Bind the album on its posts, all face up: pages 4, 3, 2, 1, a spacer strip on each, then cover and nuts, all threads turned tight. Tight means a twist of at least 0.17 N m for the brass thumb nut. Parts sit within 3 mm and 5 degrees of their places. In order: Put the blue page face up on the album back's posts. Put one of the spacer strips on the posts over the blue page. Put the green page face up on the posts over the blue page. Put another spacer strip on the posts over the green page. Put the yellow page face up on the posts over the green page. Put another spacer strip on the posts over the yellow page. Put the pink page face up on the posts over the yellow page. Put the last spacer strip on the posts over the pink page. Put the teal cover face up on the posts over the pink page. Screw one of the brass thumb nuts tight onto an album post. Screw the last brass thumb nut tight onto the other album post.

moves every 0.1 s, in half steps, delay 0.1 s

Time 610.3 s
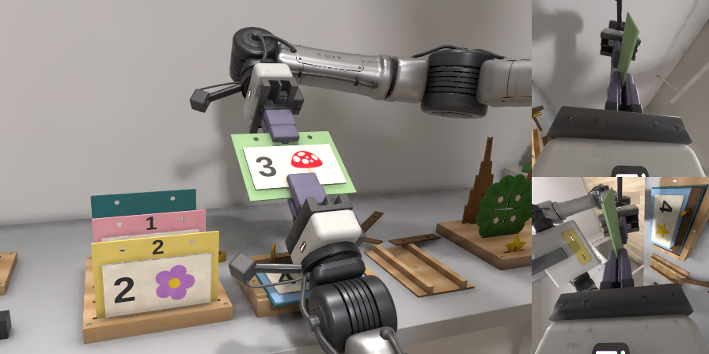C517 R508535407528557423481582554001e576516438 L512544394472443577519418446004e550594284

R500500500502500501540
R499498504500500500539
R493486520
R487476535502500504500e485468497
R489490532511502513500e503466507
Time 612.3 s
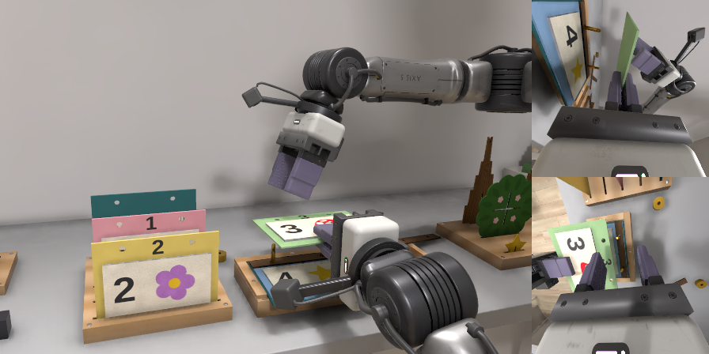C517 R510556411462590478464508593050e605517450 L522562387466511593496401510004e570595279

R501510498509504511500 L500526500
R500504500
hold
hold
hold
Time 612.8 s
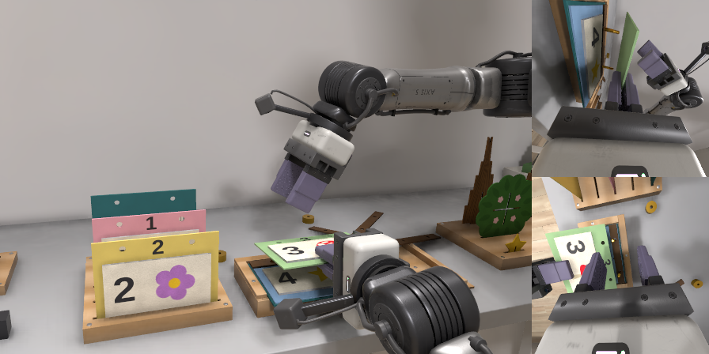C517 R511558411455588484466500594050e607517450 L523567387466513593495401512004e571595277

hold
hold
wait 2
L499500502
L498500506
L496502509
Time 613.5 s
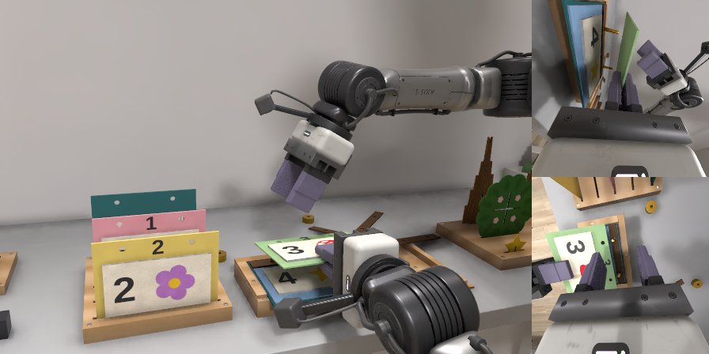C517 R511558411455588484466500594050e607517450 L523567387466513593495401512004e571595278

L496502509500502500500
L496502509
L496502509
L496502509
L496502509
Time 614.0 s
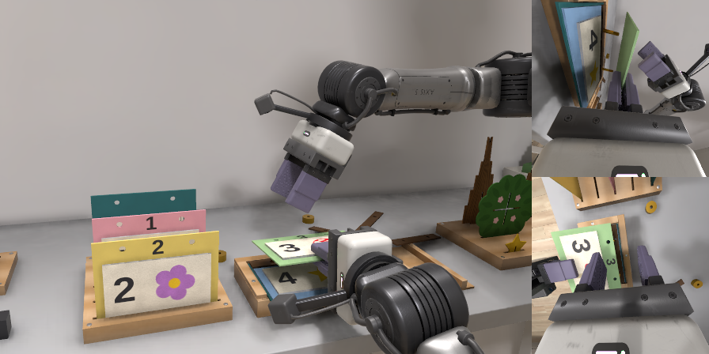C517 R511558411455588484466500594050e607517450 L521567390467513594495401512004e569595280

L495506507
L498508503
L500510500
L501510498
L501512498
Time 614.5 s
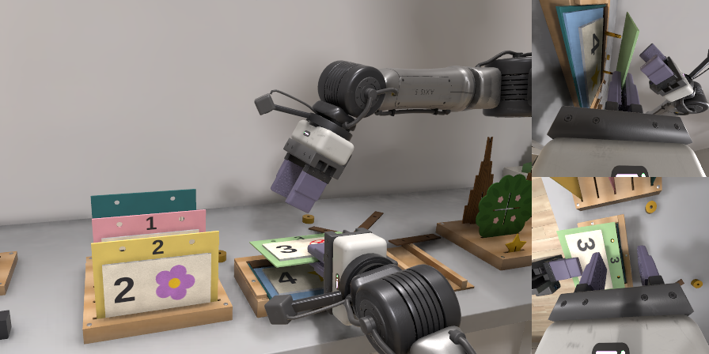C517 R511558411455588484466500594050e607517450 L521569391467513593495401512004e568595280

L500512500
L500510500
L500510500
L500510500
L500510500
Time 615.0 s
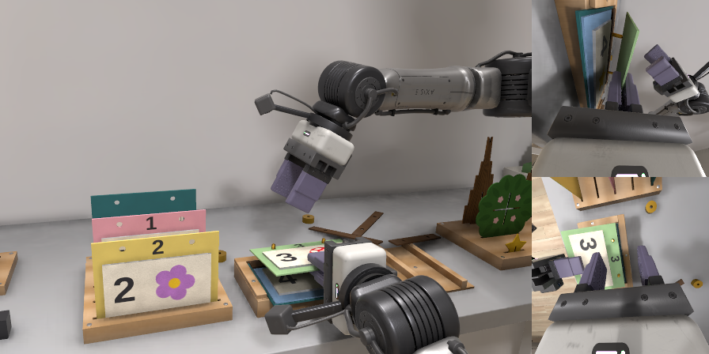C517 R511558411455588484466500594050e607517450 L521572391467513594495401512004e568595278

L500510500496502499500
L499510502492502497500
L499506502492500497500
hold
hold
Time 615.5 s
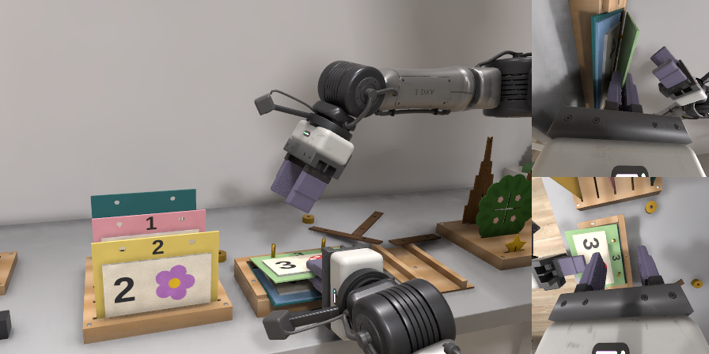C517 R510558411455588484466500594050e607517450 L521574391468518593494402517004e568595279

hold
hold
L500500500500500500510
L500500500498500499509
hold
L500500500
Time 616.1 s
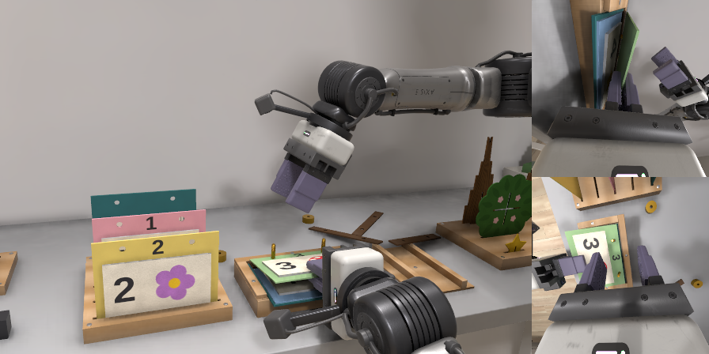C517 R511558411455588484466500594050e607517450 L521574391468519593493402518005e568595279

hold
hold
R504504508502504497500 L503498492
R510508520503514492500 L507496480
R518514537503526485500 L512494467
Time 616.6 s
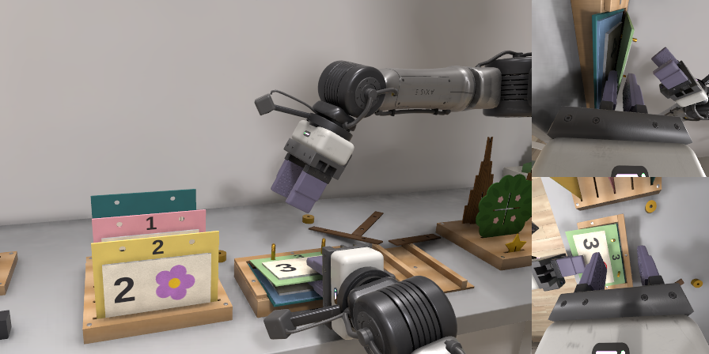C517 R511559412457589486468500595050e607517450 L521574390468519593493402518013e569595278

R526522553504536478500 L516496457
R532526562504544474500e508490503 L517492456503500502500
R535526567501550471500e508490503 L514482456511500505500
R536526570499552470500e508490503 L507476466520500507500
R537526568497552470500 L496478482527500510500
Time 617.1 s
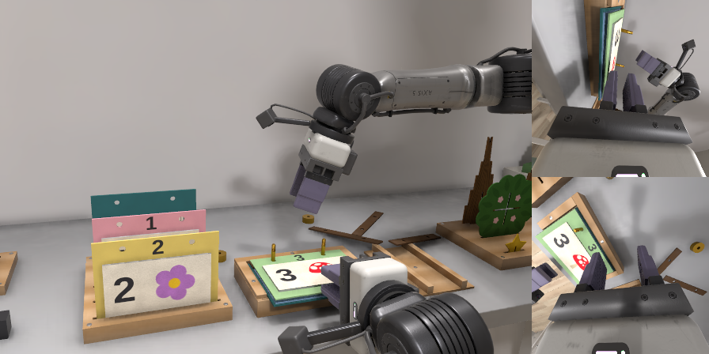C517 R519565427475597500506501600050e609515451 L525571379467513594496401512013e572596266

R537526568494550471500 L490480493531500512500
R537526568492550470500 L491482496533500512500
R536524563490548473500 L492482494533500512500
R534524556489546477500 L490482493533498512500
R526520546490538480500 L490482493533498512500
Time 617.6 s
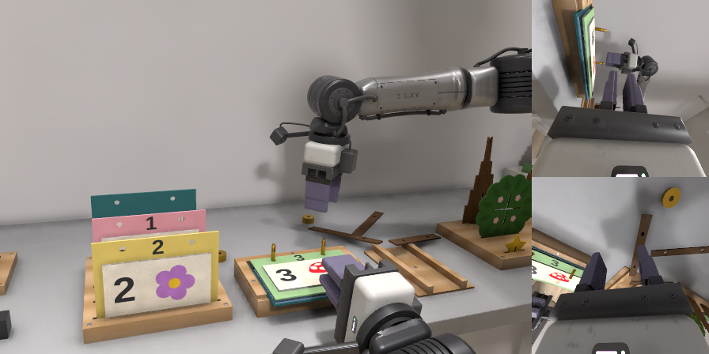C517 R529572445501600498550501587050e610516451 L523566377468483593506402484013e566597260

R517512534493526485500 L492484494532500513500
R510506520496516492500 L492482494532500513500
L491482491533500512500
L493484493532500511500
R500500500 L495486494525500510500
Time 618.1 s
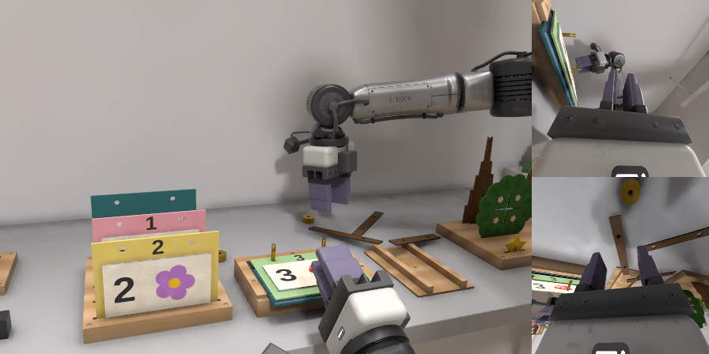C517 R533574451509599492565500576050e609517451 L521561375471452583516412455013e557597260

L495490497517500507500
hold
hold
hold
hold
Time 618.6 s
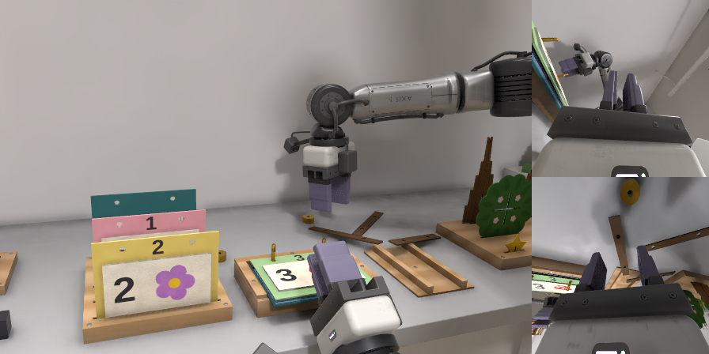C517 R533574451509599492565500576050e609517451 L520560374473443577519418446013e555597261

L500500500
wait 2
R510520490500502500486
R520538480502502501500
R520546480
R511540488
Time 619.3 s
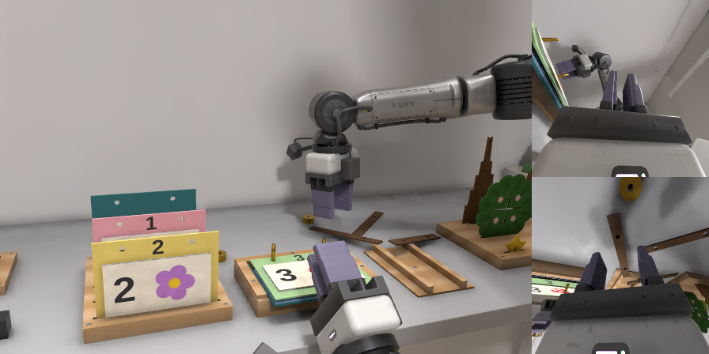C517 R535579448508599493565500576043e612519451 L520560374473443577519418446013e555597261

R505536496
R500530500
R500520500
hold
hold
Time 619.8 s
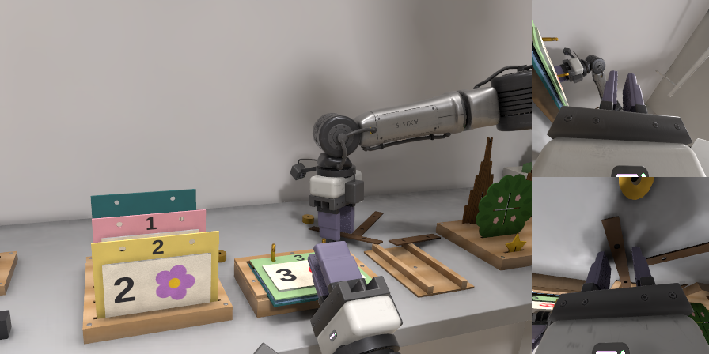C517 R536587447508599493565500576036e612522450 L520560374473443577519418446013e555597261

hold
R502500501502502501475
hold
R500500500500500500500
hold
hold
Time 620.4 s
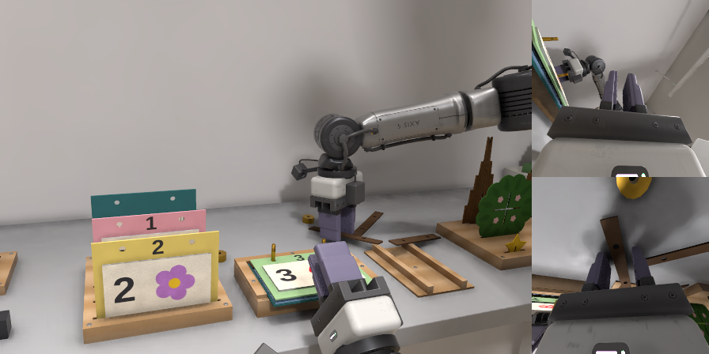C517 R536587447508599493566500576033e612522450 L520560374473443577519418446013e555597261

hold
hold
hold
R500490500
R500472497500498500493
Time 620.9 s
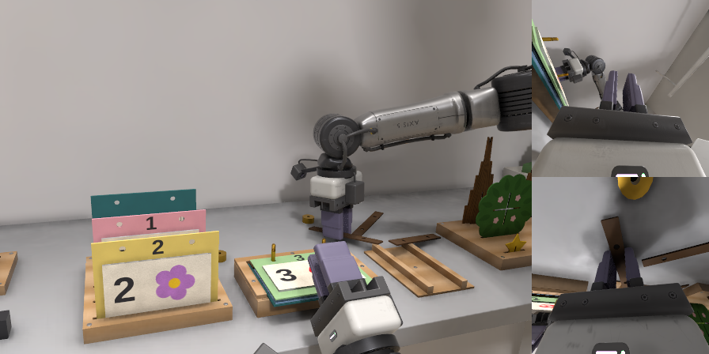C517 R536586447508599493565500576017e612522450 L520560374473443577519418446013e555597261

R493448485502490501500
R486430465502480501500
R479428450502472501500e483464503
R473438441500466503500e471472499
R474456437500464503500e471486496
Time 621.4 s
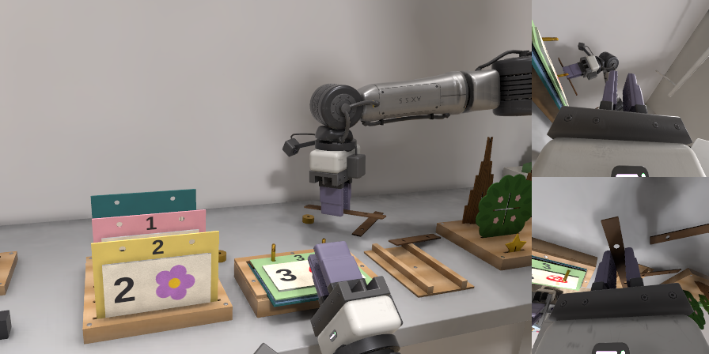C517 R532570438507600496550500587017e609515451 L520560374473443577519418446013e555597261

R475476435500462503500e467494494
R474490437500462503500
R471498437500462503500
R472500436500464503500
R472500436499464504500
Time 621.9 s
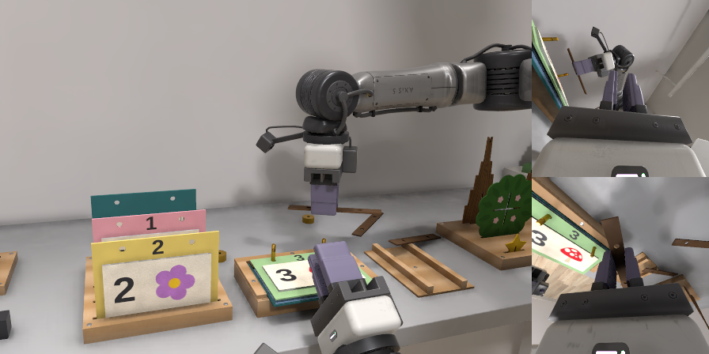C517 R524567421505600499517500599017e599515448 L520560374473443577519418446013e555597261

R474502437499462504500
R474504437499462504500
R472508436499464504500
R472512436499464504500
R476514441500466503500
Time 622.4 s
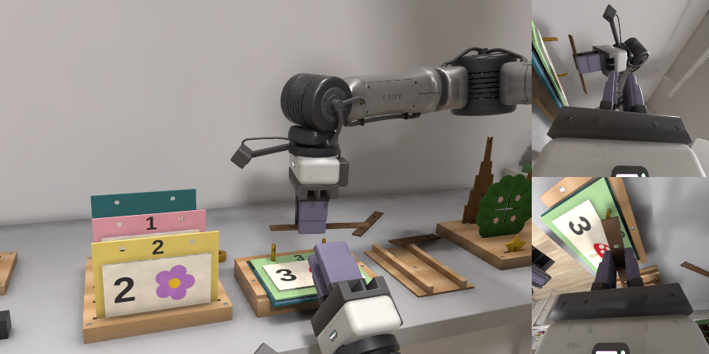C517 R517568404501600500483500599017e588517444 L520560374473443577519418446013e555597261

R479514450500470503500
R486512468499480502500
R493506485
hold
hold
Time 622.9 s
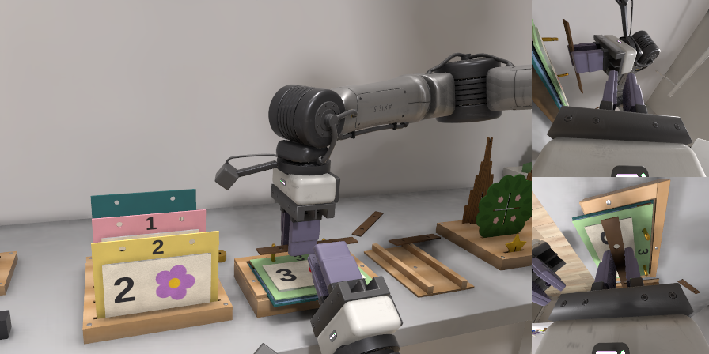C517 R514570397500600500468500595017e582518441 L520560374473443577519418446013e555597261

hold
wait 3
R497502515
R493502530
R491502540
R491502540500498500500
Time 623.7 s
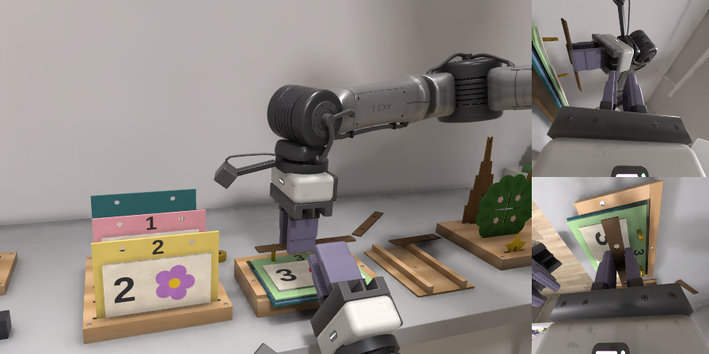C517 R513571401500600500468500595017e584518442 L520560374473443577519418446013e555597261

R492504531
R496506519
R499506509502500501500
hold
R500500500
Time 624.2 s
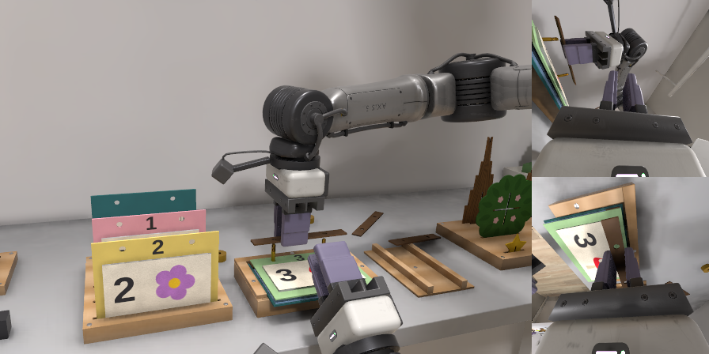C517 R512572407500600500467500595017e585518442 L520560374473443577519418446013e555597261

hold
hold
R500504500
R500510500
R500512500
R500512500e500500500
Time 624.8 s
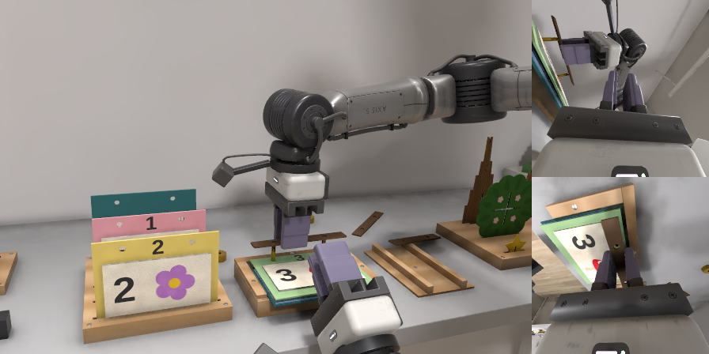C517 R512574407500600501467499595017e585519442 L520560374473443577519418446013e555597261

R500512500e500500500
R500510500e498502499
R500512500e497504498
R500512500
R500512500
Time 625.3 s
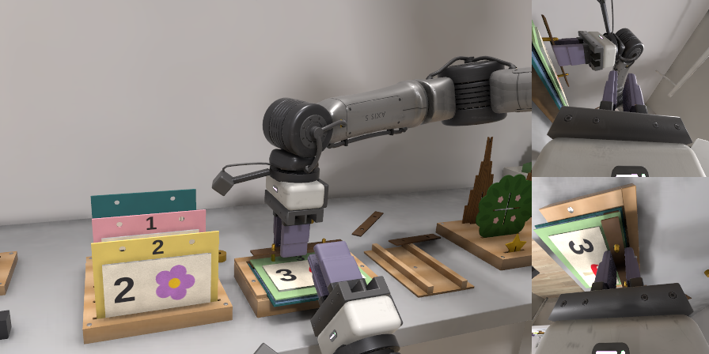C517 R512577407500600501467499595017e585520442 L520560374473443577519418446013e555597261

R500510500
hold
R500502500
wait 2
R500500500498500499510
R500500500498500499507
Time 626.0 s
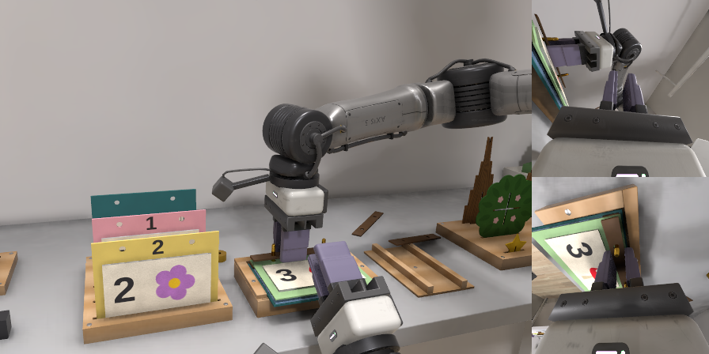C517 R512578407500600500467500595017e585521442 L520560374473443577519418446013e555597261

hold
hold
hold
hold
R500486500
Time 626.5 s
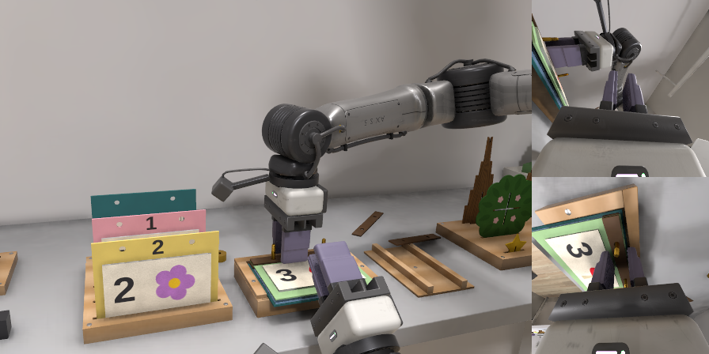C517 R512578407500600500467500595024e585521442 L520560374473443577519418446013e555597261

R500462500
R493438495
R484426484
R470428466
R454436447
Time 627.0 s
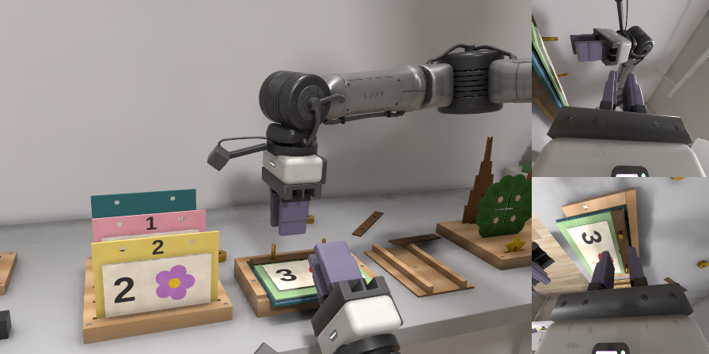C517 R509563403500600500467500595024e581514441 L520560374473443577519418446013e555597261

R441446435500498500500
R432454434
R425466436
R418480439
R413492443
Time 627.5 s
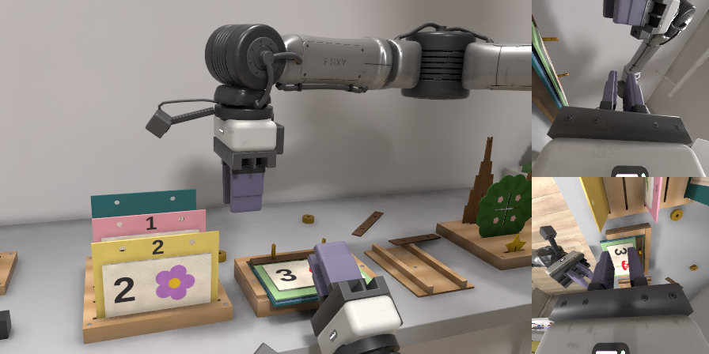C517 R490552387501600500467500594024e561508427 L520560374473443577519418446013e555597261

R411500446
R422504454
R440504467
R462504480
R483502493
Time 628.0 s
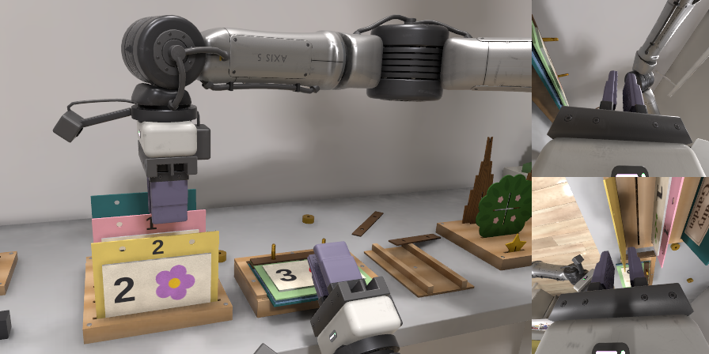C517 R472552376501600500467501594024e546508409 L520560374473443577519418446013e555597261

hold
hold
hold
R500516500500498500500
R500530500
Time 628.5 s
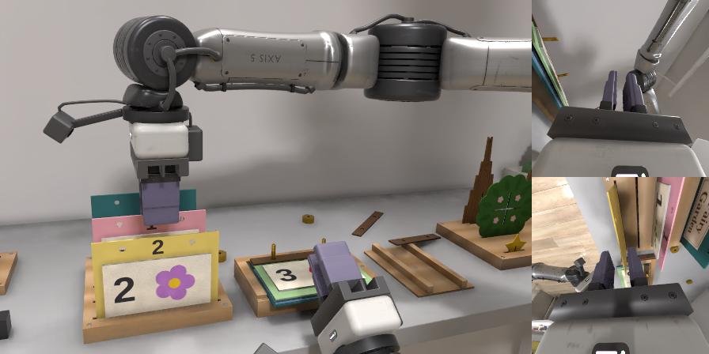C517 R471553376500600500466500594024e546508409 L520560374473443577519418446013e555597261

R500536500
R500534500
R499530502
R500526500
R500516500
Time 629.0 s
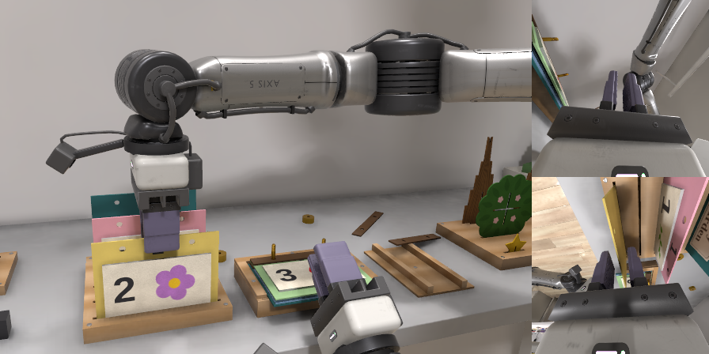C517 R471562376500600500466500594024e546513408 L520560374473443577519418446013e555597261

hold
hold
R500500500
R500500500500500500476 L500500500500500500503
hold
hold
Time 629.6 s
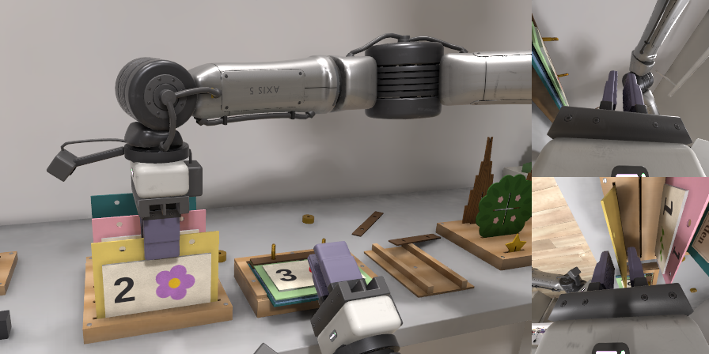C517 R471563376500600500466500594018e546513408 L520560374473443577519418446016e555597261

hold
hold
hold
R502496497
R502478497
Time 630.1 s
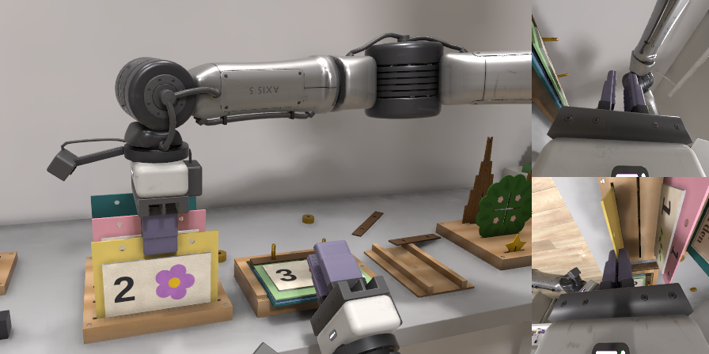C517 R471563376500600500466500594001e546513408 L520560374473443577519418446016e555597261

R501454498
R500428497
R500414500
R500398503
R507398507496500499500
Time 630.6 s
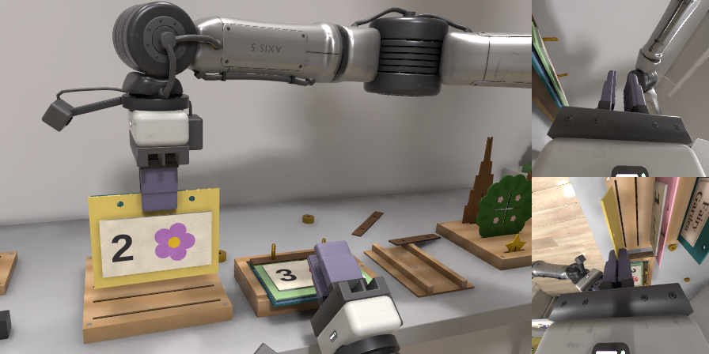C517 R471544376500600500466500594001e546503409 L520560374473443577519418446016e555597261

R523422519483500496500
R541454532471500489500
R551484542466500486500
R550502543463500486500
R550508543463500486500
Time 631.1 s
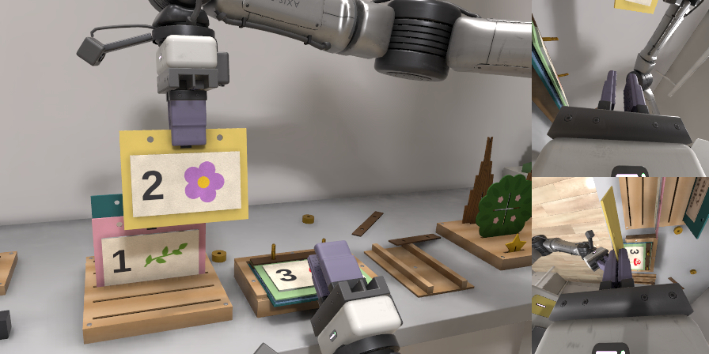C517 R482532384508597476467526591001e554503420 L520560374473443577519418446016e555597261

R551508542463500486500
R553508543463500486500
R552508544463500486500
R550506543463500486500
R550506543463500486500e538522532 L498498503
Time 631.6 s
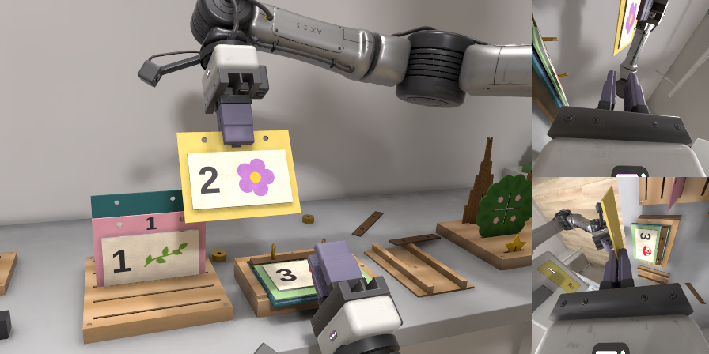C517 R495534396519581445472558576001e566512431 L520560374473443577519418446016e555597261

R550506543463500486500e546514533 L493484520
R549504545466500486500 L485468541
R542504540469500488500 L478456558
R534502532475498490500e527514514 L476450564
R519502518486498495500e516502509 L480456555
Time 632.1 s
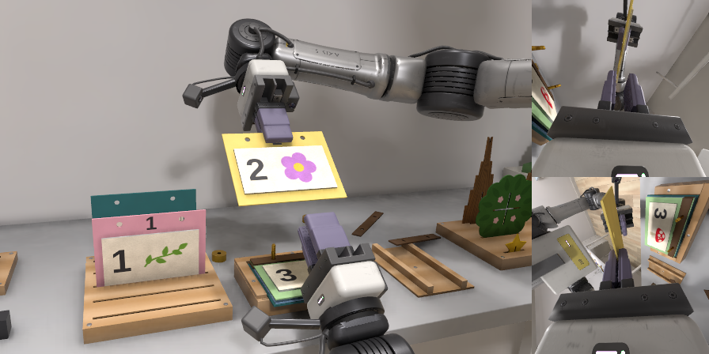C517 R507536406527559424480581556001e576517437 L516551385473443577520418446016e552596273

Re505496503 L484468543
R501500498498500499500 L486474534
L489478529
L494486518
hold
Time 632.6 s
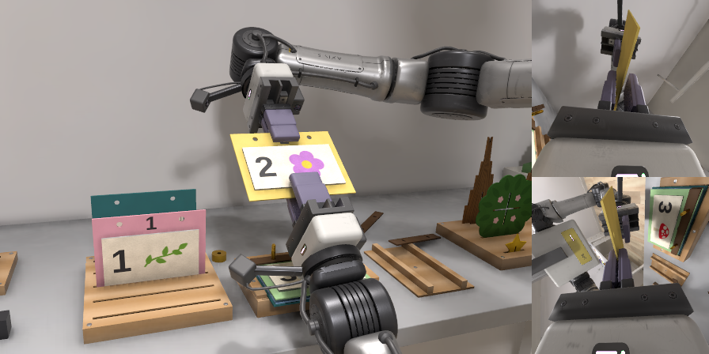C517 R508535407528557423480582554001e577517438 L513544394473443577520418446016e549594284

R498500499
hold
hold
hold
L500500500500498500484
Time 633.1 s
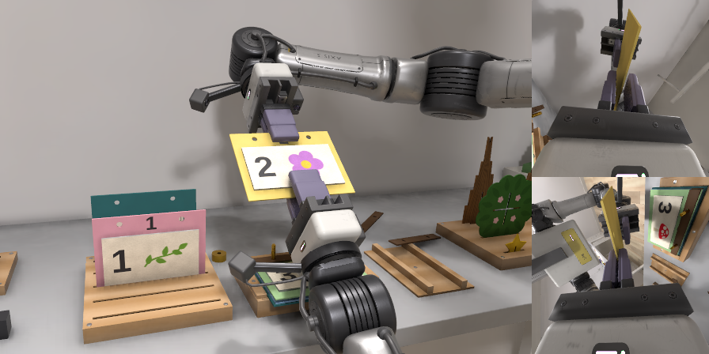C517 R508535407528557423480582554001e576517438 L513544394473443577519418446016e549594283

hold
hold
hold
hold
hold
